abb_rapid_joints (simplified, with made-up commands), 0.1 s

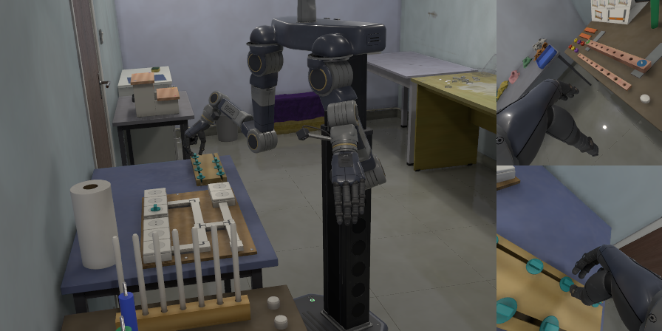R joints 71 10 8 97 31 -88 -58, 260 -534 75, 0 0 -100, 96 -29 0, 18, tips 15 30 124, 24 64 126, 6 63 126, -10 40 66, -21 39 59. L joints 105 28 -49 119 16 -99 16, 268 538 216, 0 0 -100, -50 -87 0, 96, tips 15 12 123, 21 -106 124, 4 -106 125, -13 -107 122, -28 -104 102. Torso joints 652. Base. Camera 976 1588 772, -39 -86 -33, -90 43 -6
T_ROB_R: MoveAbsJ [70.9,10.0,8.1,97.3,31.1,-88.2,-57.9], v10, fine, tool0;
T_ROB_R: g_MoveTo 18.3;
T_ROB_R: Set_thumb [14.8,30.1,124.4];
T_ROB_R: Set_index [24.0,63.5,125.5];
T_ROB_R: Set_middle [6.5,63.4,125.5];
T_ROB_R: Set_ring [-10.0,40.3,66.0];
T_ROB_R: Set_little [-21.2,39.4,59.1];
T_ROB_L: MoveAbsJ [105.2,27.5,-49.1,119.5,15.9,-99.0,15.8], v10, fine, tool0;
T_ROB_L: g_MoveTo 96.0;
T_ROB_L: Set_thumb [15.1,12.1,123.1];
T_ROB_L: Set_index [21.1,-105.7,124.2];
T_ROB_L: Set_middle [4.0,-106.2,125.3];
T_ROB_L: Set_ring [-12.5,-106.9,121.5];
T_ROB_L: Set_little [-28.1,-104.4,102.2];
Set_torso [652.1];
Set_base [0.0,0.0,0.0];

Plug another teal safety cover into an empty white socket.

T_ROB_R: MoveAbsJ [70.8,9.8,8.1,96.9,31.1,-87.8,-58.4], v20, fine, tool0;
T_ROB_R: g_MoveTo 18.1;
T_ROB_R: Set_thumb [15.2,30.4,124.3];
T_ROB_R: Set_index [24.1,63.4,125.5];
T_ROB_R: Set_middle [6.4,62.6,125.6];
T_ROB_R: Set_ring [-10.1,40.2,65.8];
T_ROB_R: Set_little [-21.6,39.6,58.3];
Set_base [0.2,0.0,0.0];
